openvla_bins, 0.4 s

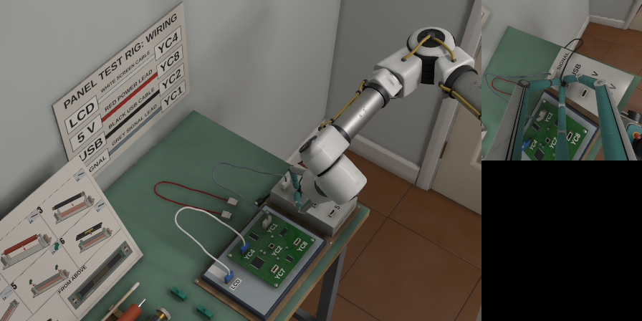R 138 65 1692, -21 9 97, 69 72 9, 8, tips 0 -5 199, 11 5 200, -12 8 200. Base. Camera 1437, 0 -63 -78

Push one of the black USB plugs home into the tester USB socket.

130 128 128 126 123 133 0 128 128 128 128 128 128 128 128 128 128 128 128
